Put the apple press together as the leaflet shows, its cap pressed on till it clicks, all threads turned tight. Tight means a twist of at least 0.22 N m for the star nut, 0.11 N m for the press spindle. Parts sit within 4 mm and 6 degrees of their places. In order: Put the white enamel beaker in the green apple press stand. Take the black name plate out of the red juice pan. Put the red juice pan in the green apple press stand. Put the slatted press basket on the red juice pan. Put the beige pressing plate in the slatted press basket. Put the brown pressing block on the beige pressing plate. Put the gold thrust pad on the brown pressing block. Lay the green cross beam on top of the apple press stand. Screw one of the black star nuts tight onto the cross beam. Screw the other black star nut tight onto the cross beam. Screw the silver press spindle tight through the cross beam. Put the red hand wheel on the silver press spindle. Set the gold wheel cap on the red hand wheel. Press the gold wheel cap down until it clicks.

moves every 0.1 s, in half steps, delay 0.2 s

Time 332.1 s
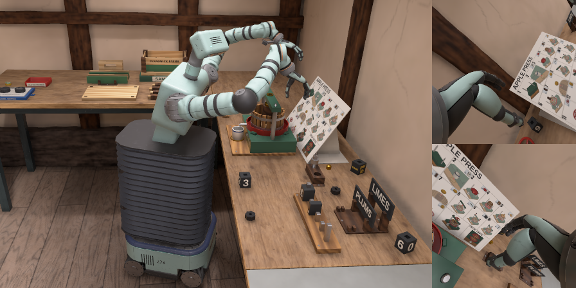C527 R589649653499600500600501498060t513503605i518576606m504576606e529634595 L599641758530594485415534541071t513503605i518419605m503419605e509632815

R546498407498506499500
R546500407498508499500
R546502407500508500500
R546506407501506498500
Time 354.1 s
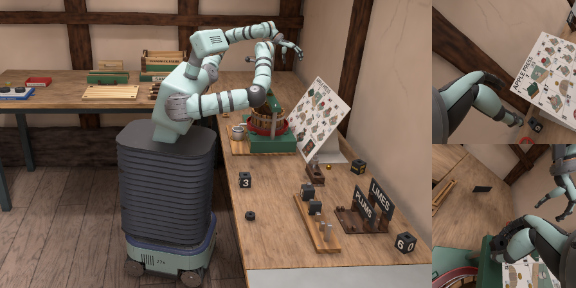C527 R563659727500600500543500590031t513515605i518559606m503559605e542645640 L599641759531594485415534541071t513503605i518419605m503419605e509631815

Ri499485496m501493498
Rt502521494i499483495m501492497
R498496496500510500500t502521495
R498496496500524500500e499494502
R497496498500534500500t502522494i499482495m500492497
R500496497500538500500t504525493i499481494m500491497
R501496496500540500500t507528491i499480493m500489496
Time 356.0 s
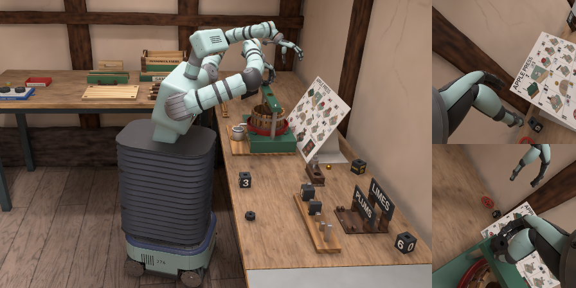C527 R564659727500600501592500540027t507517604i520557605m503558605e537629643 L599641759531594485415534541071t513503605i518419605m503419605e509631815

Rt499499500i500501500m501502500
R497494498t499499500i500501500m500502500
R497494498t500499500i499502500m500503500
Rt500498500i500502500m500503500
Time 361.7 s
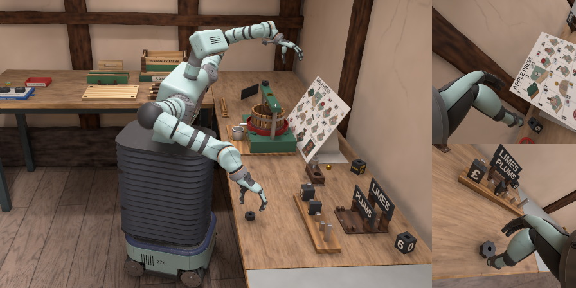C527 R538707542501600500591500458058t512504604i518575605m503575605e449636564 L599641758531594485415534541071t513503605i518419605m503419605e509631815

R497514500499500502500
R497528500
R499536502
R499536502
R497528500
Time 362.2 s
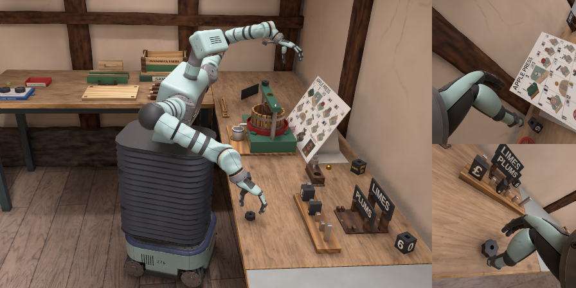C527 R538711542500600500591500458058t512504604i518575605m503575605e451636563 L599641758531594485415534541071t513503605i518419605m503419605e509631815

R497518500
R499506502
R499500502
hold
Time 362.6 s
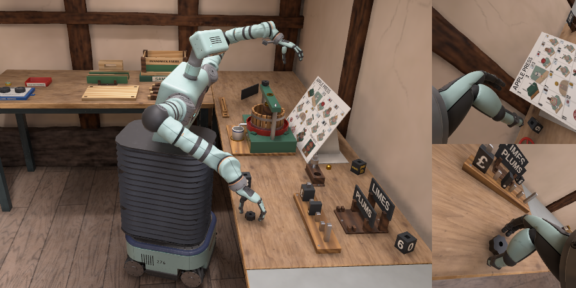C527 R538718542500600500591500458058t512504604i518575605m503575605e454637562 L599641758531594485415534541071t513503605i518419605m503419605e509631815

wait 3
R499496502
R500496503
hold
hold
Rt501503500i500497500m500498500
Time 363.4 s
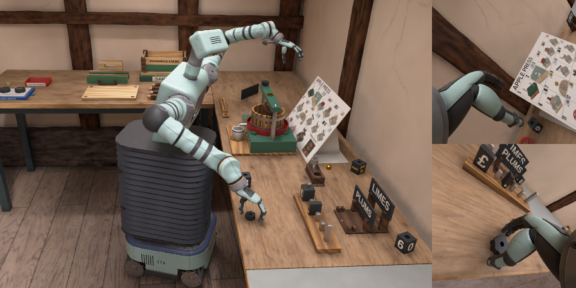C527 R538718542500600500591500458058t512504604i518575605m503575605e454637562 L599641758531594485415534541071t513503605i518419605m503419605e509631815

Rt501506500i500494500m500495500
hold
Rt500506500i500494500m500495500
Rt500505500i500495500m500495500
Rt500504500i500495500m500495500
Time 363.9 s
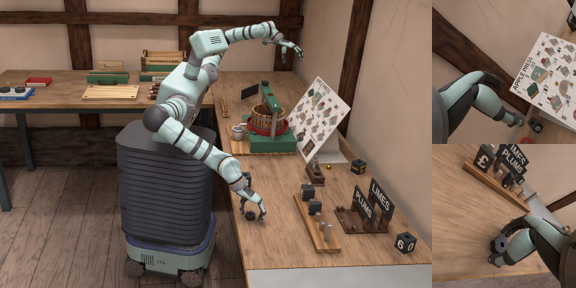C527 R538718542500600500591500458049t513509604i518569605m503571605e454637562 L599641758531594485415534541071t513503605i518419605m503419605e509631815

Rt500504500i500495500m500495500
Rt500504500i500495500m500495500
Rt500504500i500496500m500495500
Rt500504500i500496500m500495500
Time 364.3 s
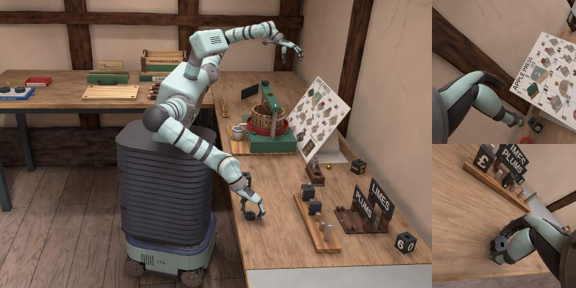C527 R538718542500600500591500458038t513514604i518563605m503565605e454637562 L599641758531594485415534541071t513503605i518419605m503419605e509631815

Rt500501500i500496500m500495500
Rt500499500i500501500m500495500
Rt500506499i500498499m500499499
Rt501514498i500493499m500498499
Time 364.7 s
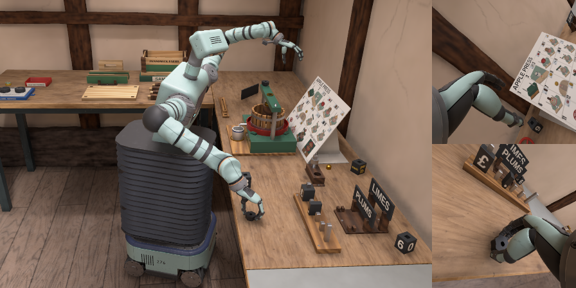C527 R538718542500600500591500458032t513516605i518560605m503560606e454637562 L599641758531594485415534541071t513503605i518419605m503419605e509631815

Rt501516497i500492498m501497498
Rt501512498
Rt500512497i499492498m500494498
Rm500494499
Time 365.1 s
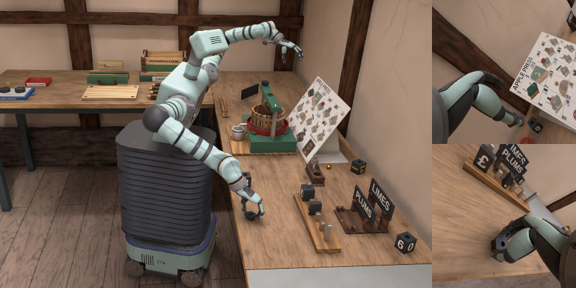C527 R538718542500600500591500458029t513518604i518559605m503560605e454637562 L599641758531594485415534541071t513503605i518419605m503419605e509631815

hold
hold
R497478500t501513497
R499456502
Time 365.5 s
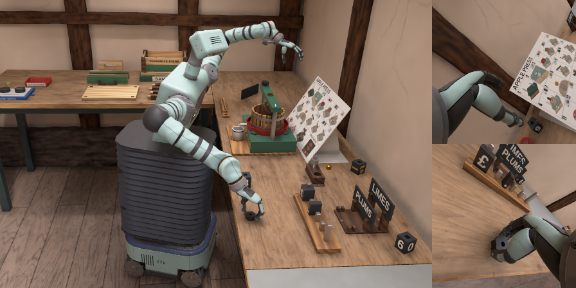C527 R538718542500600500591500458029t513517604i517559605m503560605e454637562 L599641758531594485415534541071t513503605i518419605m503419605e509631815

R502430511500498500500t501514497i500491498
R504412525500492500500
R508410546500482500500t501515497
R516418566500476500500t502517496i499490498m500493498e488502503
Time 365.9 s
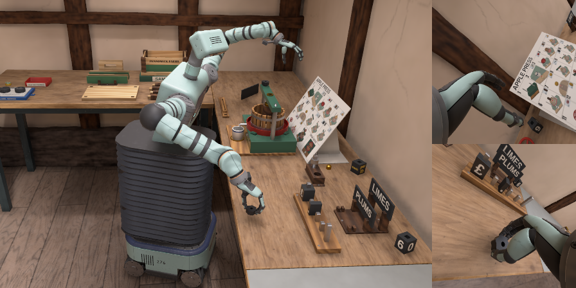C527 R539707544500600500591500459029t513517604i518558605m503560606e449635564 L599640758531594485415534541071t513503605i518419605m503419605e509631815

R520428580500470500500t502518496i499489498
R522436588502468501500
R521442593502466501500
R521448596500464500500
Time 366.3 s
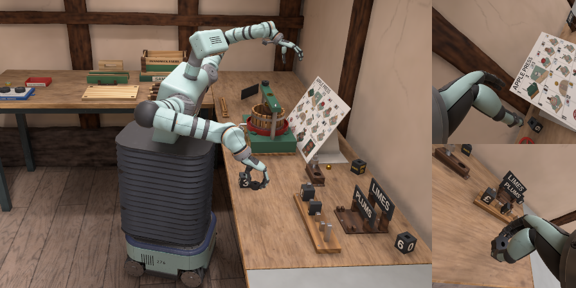C527 R543690559500600499597500478028t513518604i518558605m503560606e447635565 L599641758531594485415534541071t513503605i518419605m503419605e509632815

R524452598501464498500
R524454598503464500500
R524454598502464501500
R524454598500464500500
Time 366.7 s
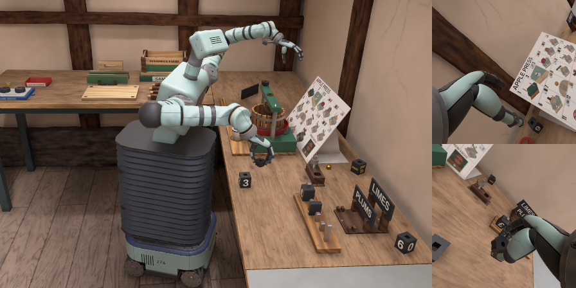C527 R547681577500600499600500501028t513518604i518558605m503560606e451635563 L599641758531594485415534541071t513503605i518419605m503419605e509632815

R523456599501464498500
R522456598503464500500
R523454597503464500500e584492505
R523456597501464498500
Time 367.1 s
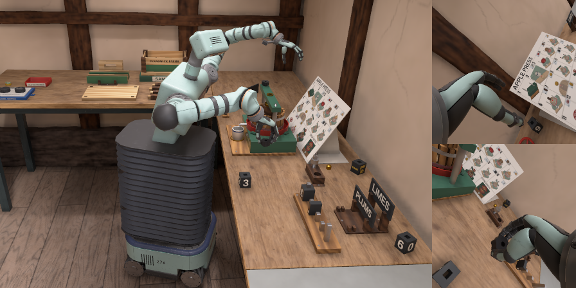C527 R553671599500600499596501528028t513518604i518558605m503560606e464635561 L599641758531594485415534541071t513503605i518419605m503419605e509632815

R523456597500464500500
R523456597500464500500
R524456598501464498500t500515497i499490497
R522458598503464500500t500517496i499489497
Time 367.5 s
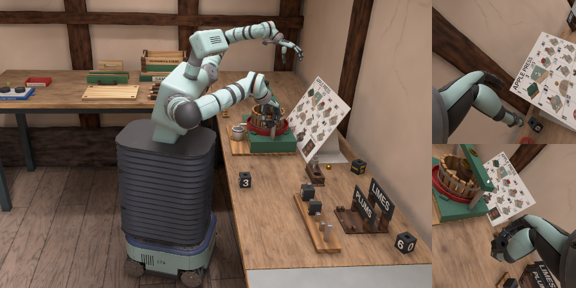C527 R558662621499600499584501554028t513518604i518558605m503560606e483633563 L599641758531594485415534541071t513503605i518419605m503419605e509631815

R522460598503462500500e587484550
R523464599501462498500m501493498
R523472597501464498500
R521482593501466498500
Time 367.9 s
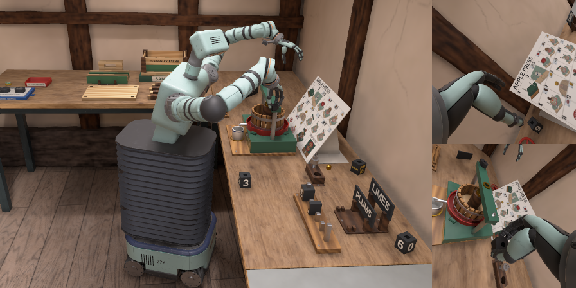C527 R564652646499600499563501578028t512518604i517558605m503559606e508629576 L599641758531594485415534541071t513503605i518419605m503419605e509632815

R514506568501476498500
R507528535501486498500
R500524510t502516496i500491497m501494498
Rt501512498i500493498m501495498
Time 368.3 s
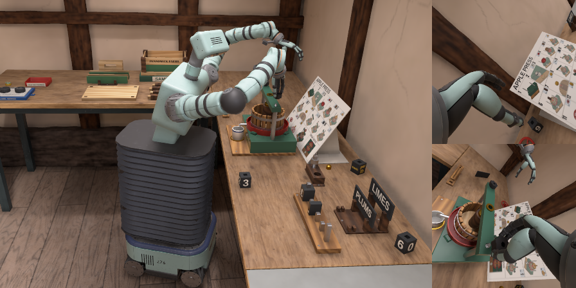C527 R569651664500600499544501590029t512518604i517558605m503559606e520630586 L599641759530594485415534541071t513503605i518419605m503419605e509632815

hold
hold
hold
hold
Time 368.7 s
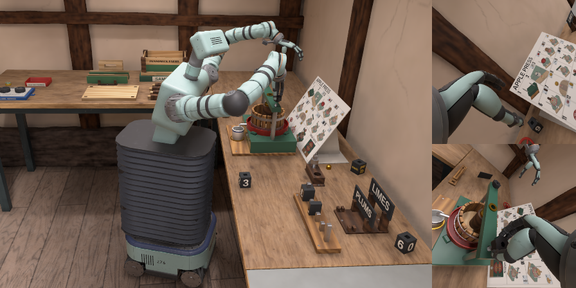C527 R569654664500600500543500590029t512517604i518558605m503559605e520631586 L599640758531594485415534541071t513503605i518419605m503419605e509632815

Rt502514497
R495498496
Ri499492498
Rt501515497
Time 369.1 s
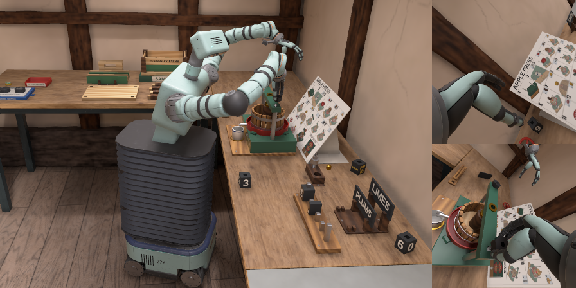C527 R569654664500600500543500590029t513517604i518558605m504559605e520631586 L599641758530594485415534541071t513503605i518419605m503419605e509632815

hold
hold
R497506498502500501500
R497514498
R497516498503500500500
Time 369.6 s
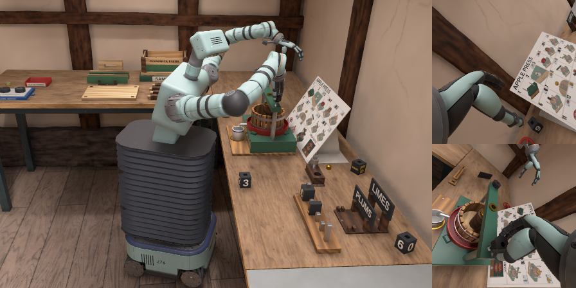C527 R569655664500600500543500590029t513517605i517558605m503559605e520632585 L599641758531594485415534541071t513503605i518419605m503419605e509632815

R497514498t501516497i500491498
R496508499
Rt502517495i500490497m500494498
Rt502518495m500493498
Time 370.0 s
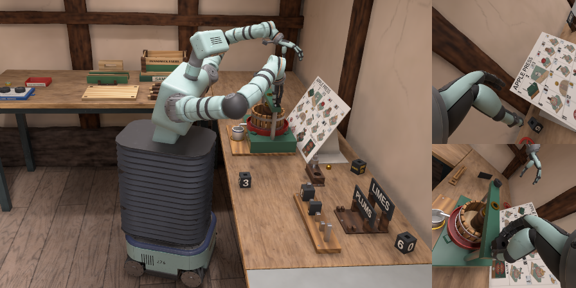C527 R568657664500600501543499590029t512518604i518558605m503560605e520633584 L599640758531594485415534541071t513503605i518419605m503419605e509632815

Ri499490497
Rt502517496
R495504496
R495502496
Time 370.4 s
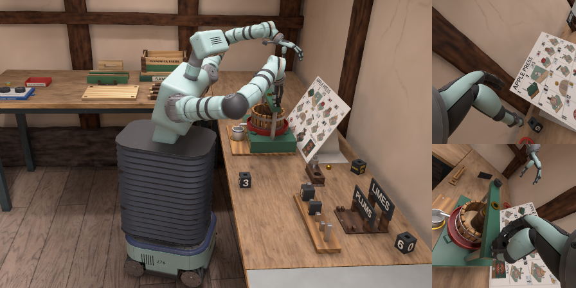C527 R569657664500600501543499590028t513518604i518557605m503560605e520633584 L599641758531594485415534541071t513503605i518419605m503419605e509632815

R498502496
R499502494
R501502496
R503502500
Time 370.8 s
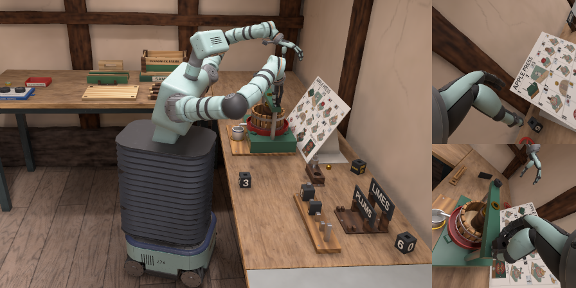C527 R568657664500600501543499590028t513518604i518558605m503560605e520633584 L599641759531594485415534541071t513503605i518419605m503419605e509632815

R500502503
R499502504
R495502504
R493502502
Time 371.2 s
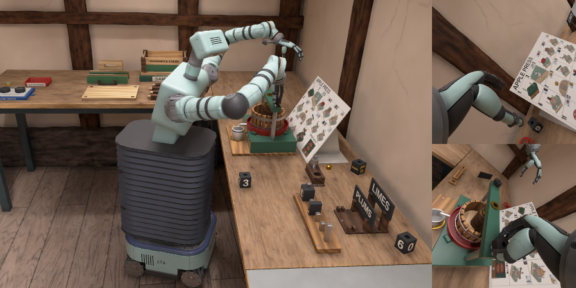C527 R569657664500600501543499590028t513518604i518557605m503559605e520633584 L599641758531594485415534541071t513503605i518419605m503419605e509632815

R493502500
R492502494
R493502492
R499502492
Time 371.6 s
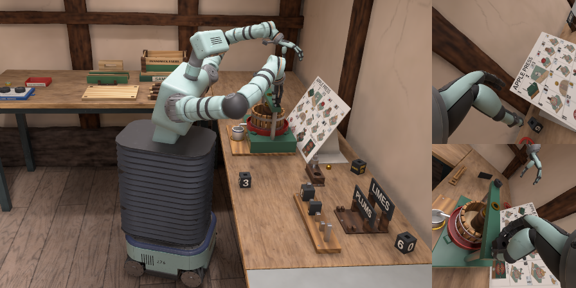C527 R568657664500600501543499590028t513518604i518557605m503560605e520633584 L599641758530594485415534541071t513503605i518419605m503419605e509632815

R505498494t501515497i499492498m501494499
R505496496t500512498
R506496499t499515497i499491498
R506496502t499517496i499490497
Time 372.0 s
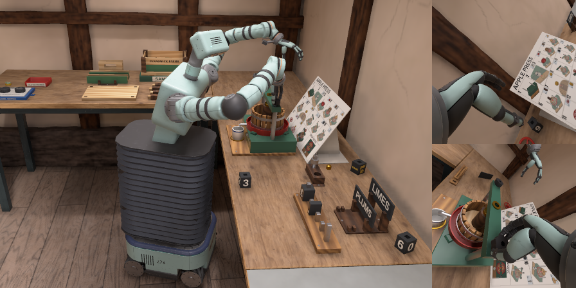C527 R568658664500600501543499590029t515517604i518558605m503559605e520634584 L599640759531594485415534541071t513503605i518419605m503419605e509632815

R502498504t498519495i499490497
R499498504
R498496503
R494496501
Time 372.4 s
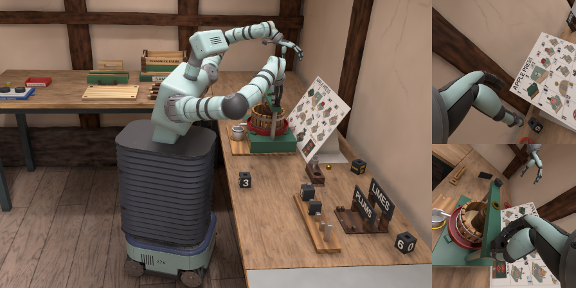C527 R568658664500600501543499590029t515516605i518557604m504558605e520634584 L599640758531594485415534541071t513503605i518419605m503419605e509632815

R498498499
R501500498
R502500497
hold
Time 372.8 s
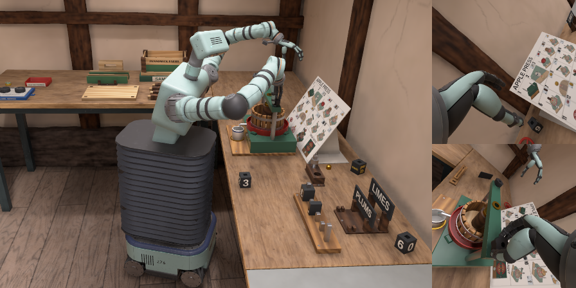C527 R568658664500600501543499590028t514517604i517557604m503558605e520634584 L599641758531594485415534541071t513503605i518419605m503419605e509632815

R501500498
hold
Rt499514497i500493499m500496499
R501498498t499505500i500498500m500499500
Rt500499500i500501500m500501500
R501496498t500499500m500501500
Rt500499500i500502500m500502500
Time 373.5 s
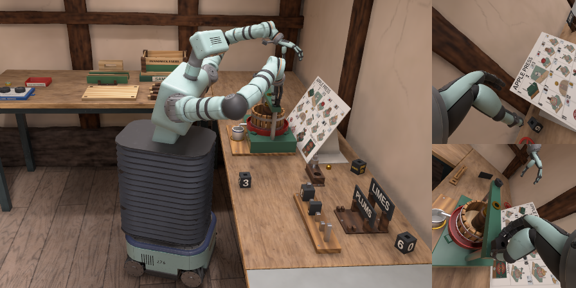C527 R568658664500600501543499590030t514516605i518558605m503559606e520634584 L599641758531594485415534541071t513503605i518419605m503419605e509632815

Rt499498500i500502500m500503500
Rt498496500i500505500m500506500
Ri500505500
Rt498499500
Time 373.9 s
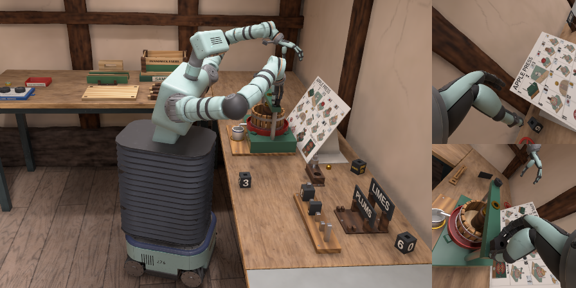C527 R569658664500600501543499590034t515513605i518560605m503561606e520634584 L599641758531594485415534541071t513503605i518419605m503419605e509632815

R495496504t499502500m500501500
R486496522498500499500
R478496533497500500500m500499500
R470496500t500503500
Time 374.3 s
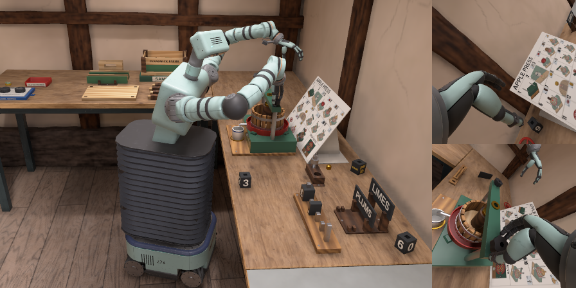C527 R568658665500600501543499590041t513511605i518564605m503566606e520633585 L599641758531594485415534541071t513503605i518419605m503419605e509632815

R473498455t500504500
R517498440t500502500e481510476
R561498455
R564502498m499491498
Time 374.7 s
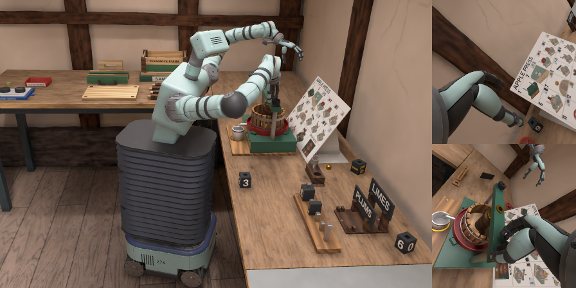C527 R564657664500600500543500590039t513513605i518565605m503565606e517633582 L599641759530594484415534541071t513503605i518419605m503419605e509632815

R539502539i498492500
R482498554m500499500
R433496543i500499500
R427494498t507504500i500501500
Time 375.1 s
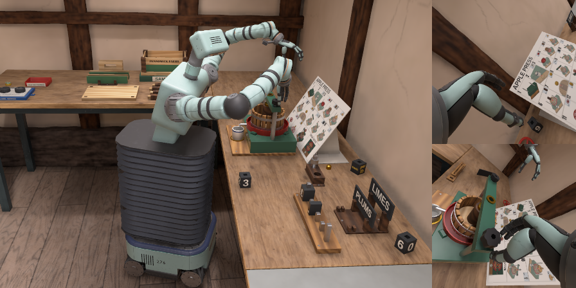C527 R574658665499600500543501590039t511513605i518565605m503564605e523633588 L600641758530594485415534541071t513503605i518419605m503419605e509631815

R453494460t513512501
R515498446t504505500
R565500456t501501500
R568504496t499500500i500499500
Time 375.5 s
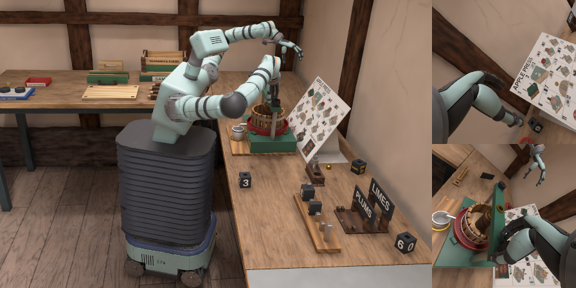C527 R563657664500600500543500590040t512513605i517565605m503566606e517632582 L598640758531594485416534541071t513503605i518419605m503419605e508631815

R538502536i499493500m500495499
R481496553i500497500m500499500e517482528
R431494543i500499500
R426494500i500501500
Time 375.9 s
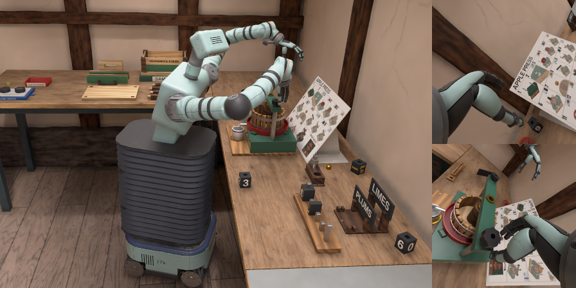C527 R575658665499600500543501590039t512513605i518565605m503564605e523633588 L600641758530594485415534541071t513503605i518419605m503419605e509631815

R453494460t513512501
R515498446t504505500
R565500456t501501500
R568504496t499500500m499492498
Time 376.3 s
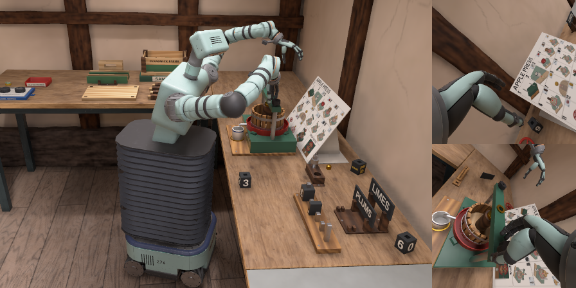C527 R563657662500600500543500590041t513514605i518565605m504569606e517633582 L598640759531594485416535541071t513503605i518419605m503419605e509631815

R538502536i499494500m500495499
R481496553m500499500
R432494542
R427494498
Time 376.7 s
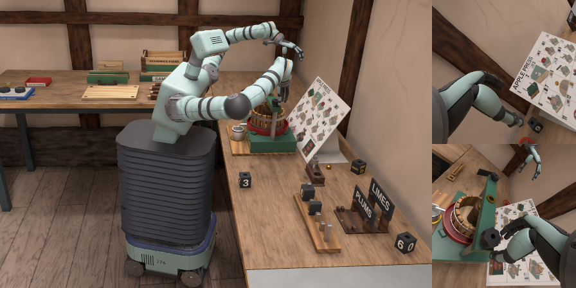C527 R575658663499600500543500590038t513514605i518566605m503565605e523634587 L600641758530594485415534541071t513503605i518419605m503419605e509632815

R453494460t513511501
R515498446t505505500
R565502456t501501500
R568504496t499500500e532502531
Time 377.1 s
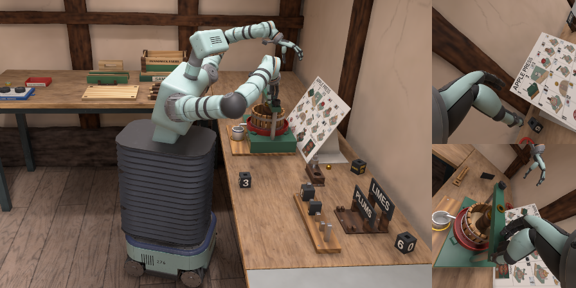C527 R563658664500600500543500590040t512513605i518565605m503566606e517633582 L598640759531594485416534541071t513503605i518419605m503419605e508631815

R539502534m500495499e536496542
R479496552m500499500e518488526
R431496543
R427494501
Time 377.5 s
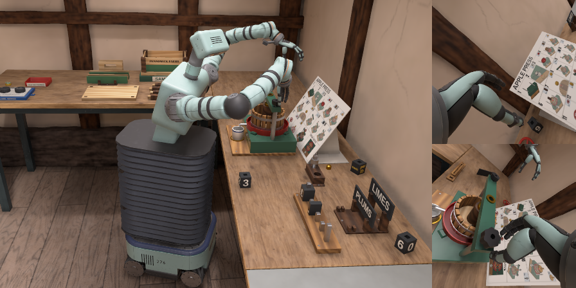C527 R575659665499600500543500590039t512513605i518565606m504564605e522633588 L600641758530594485415534541071t513503605i518419605m503419605e509631815

R455494459t512512501
R515498444t504505500
R563500455t501502500
R568502496t499500500m499491498
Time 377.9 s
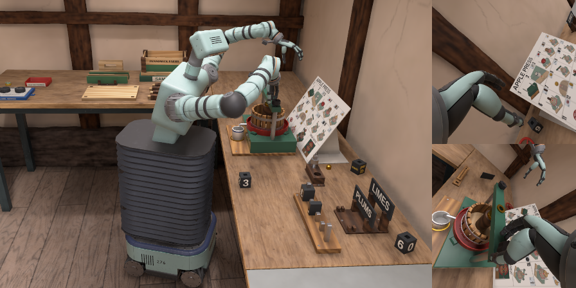C527 R563658664500600500543500590040t512513605i518565606m504565606e517632582 L598640759531594485416534541071t513503605i518419605m503419605e509631815

R540502537
R481496553m500499500
R431494543
R426494500
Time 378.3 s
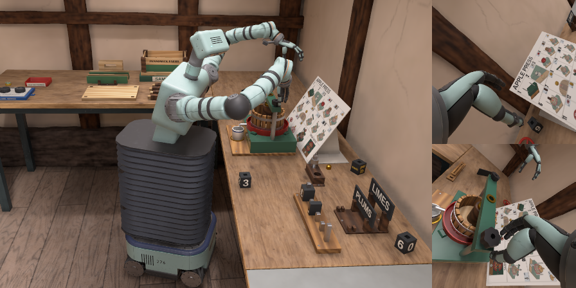C527 R575659663499600500543500590038t513514605i518565606m504564605e523634587 L600641758530594485415534541071t513503605i518419605m503419605e509632815

R453494460t514512501
R513498445t505506500
R563500455t501502500e512510507
R571502495t499500500m499491498
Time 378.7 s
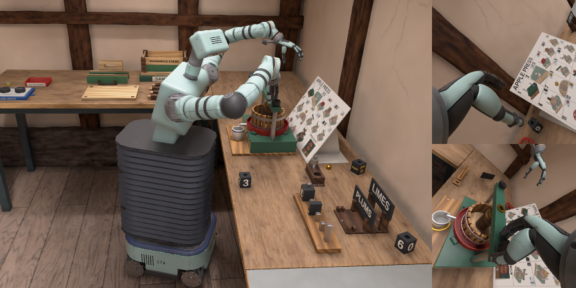C527 R563658664500600500543500590040t512513604i518565606m504565606e517633582 L598640758531594485416534541071t513503605i518419605m503419605e508631815

R540502537m499495499
R479498552t499499500m500499500
R432494542
R426494500
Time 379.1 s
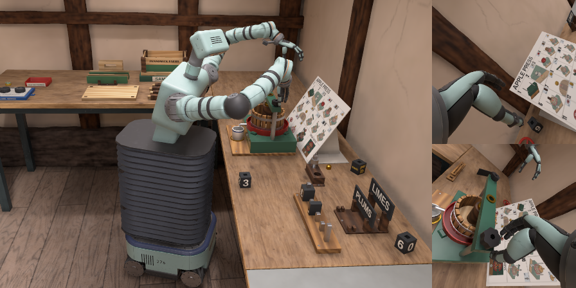C527 R575659665499600500543501590039t511513604i518565606m504564605e522633588 L600641758530594485415534541071t513503605i518419605m503419605e509631815

R453494460t513512501
R513498445t505506500
R565500456t501502500
R571502495t499500500
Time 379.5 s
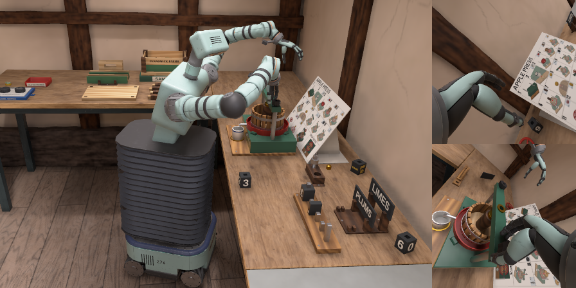C527 R563658662500600500543500590041t513513604i518565606m505569606e517633581 L598640759531594485416535541071t513503605i518419605m503419605e509631815

R538502536m499495499
R479496552m499499499
R436494542
R454494505m500501500
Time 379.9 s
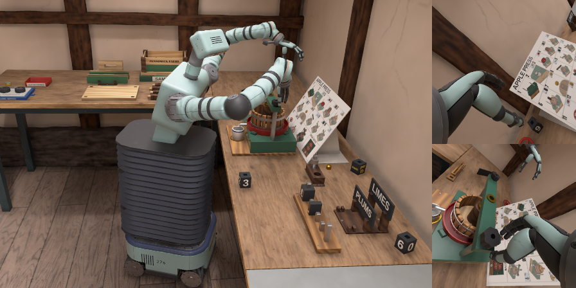C527 R575659663499600500543500590038t513514604i518565606m504565605e523634587 L600641758530594485415534541071t513503605i518419605m503419605e509631815

R492494474t513512501e486502482
R510498473t507510500
Rt502504500
Rt499500500
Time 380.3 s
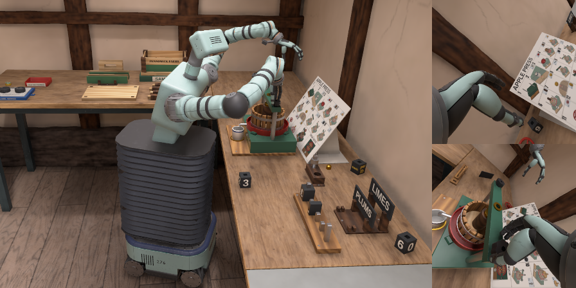C527 R568659664500600500543500590039t513513604i518565606m503565605e520633584 L598640759531594485415534541071t513503605i518419605m503419605e509631815

hold
R495496504t497500500
R485496524
R475496537t498500500
